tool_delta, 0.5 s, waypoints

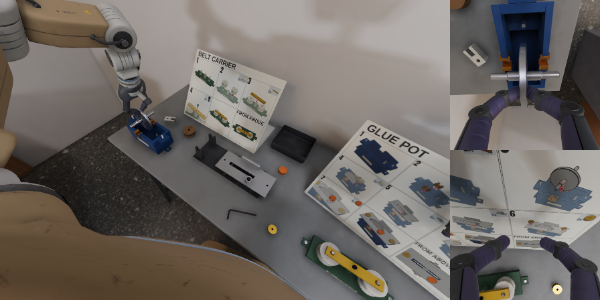R 525 423 64, 25 94 24, 68 0 -73, 39, tips 0 -28 146, 0 28 146. L -330 440 519, -25 95 18, -59 0 -80, 1, tips 0 8 145, 0 -10 146. Base. Head 23 53. Camera 1440, 0 80 60, 100 0 0

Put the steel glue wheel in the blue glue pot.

R501501501501500500501t500500499i500500500 L503502522500498499499t500474483i500541471 B500500500
